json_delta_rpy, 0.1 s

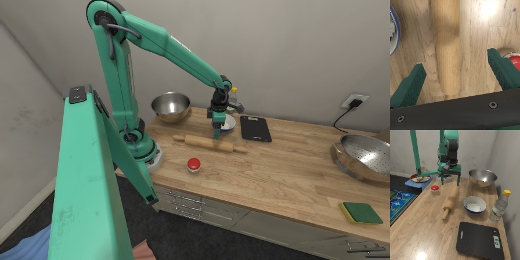R 330 -126 159, 0 0 -100, -54 -84 0, 86. Camera 22 -450 589, 37 61 -71, 86 -52 0

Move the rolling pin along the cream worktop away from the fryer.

{"arm": {"position": {"x": -0.7, "y": 6.8, "z": -16.7}, "rotation": {"roll": 0.0, "pitch": 0.1, "yaw": -2.4}}}
